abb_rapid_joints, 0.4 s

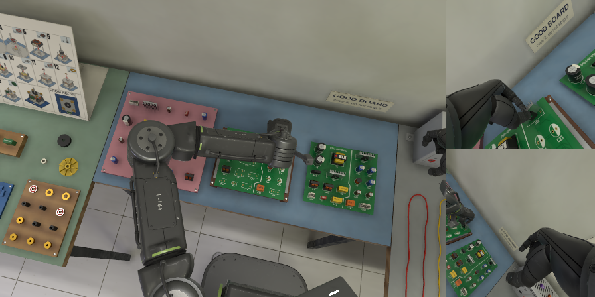R joints 153 59 -121 121 102 -69 44, 439 -200 356, 0 0 -100, 97 26 0, 29, tips 13 10 104, 12 68 105, 6 37 63, -8 34 56, -18 32 50. L joints 89 31 -105 109 45 -72 90, 528 63 63, 0 1 -100, -100 0 0, 0, tips 16 -31 104, 14 -47 105, 5 -38 53, -8 -36 47, -18 -35 43. Torso joints 669. Base. Camera 152 145 1009, 31 7 -95, 22 -98 0
T_ROB_R: MoveAbsJ [152.8,59.2,-121.1,121.3,102.5,-69.1,44.1], vmax, fine, tool0;
T_ROB_R: g_MoveTo 29.5;
T_ROB_R: Set_thumb [12.5,10.2,104.3];
T_ROB_R: Set_index [12.1,68.0,105.1];
T_ROB_R: Set_middle [5.5,36.6,62.6];
T_ROB_R: Set_ring [-8.1,33.6,55.6];
T_ROB_R: Set_little [-17.8,32.5,50.1];
T_ROB_L: MoveAbsJ [88.9,31.3,-105.0,109.4,45.1,-72.2,90.1], vmax, fine, tool0;
T_ROB_L: g_MoveTo 0.0;
T_ROB_L: Set_thumb [15.8,-30.8,103.8];
T_ROB_L: Set_index [13.5,-47.1,104.8];
T_ROB_L: Set_middle [5.3,-37.5,52.8];
T_ROB_L: Set_ring [-8.2,-36.0,46.9];
T_ROB_L: Set_little [-18.4,-35.2,42.7];
Set_torso [669.2];
Set_base [0.0,0.0,0.0];

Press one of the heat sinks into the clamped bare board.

T_ROB_R: Set_thumb [12.5,10.3,104.3];
T_ROB_R: Set_index [12.1,68.4,105.1];
T_ROB_R: Set_middle [5.5,36.6,62.3];
T_ROB_R: Set_ring [-8.2,34.0,55.1];
T_ROB_R: Set_little [-17.6,32.5,50.3];
T_ROB_L: MoveAbsJ [89.8,32.7,-104.9,106.5,52.5,-64.8,75.3], vmax, fine, tool0;
T_ROB_L: Set_thumb [16.7,-54.7,92.4];
T_ROB_L: Set_index [18.5,-23.1,92.8];
T_ROB_L: Set_middle [5.3,-37.5,53.4];
T_ROB_L: Set_ring [-8.2,-36.2,46.8];
T_ROB_L: Set_little [-18.2,-35.2,42.6];
Set_base [0.0,0.1,0.0];
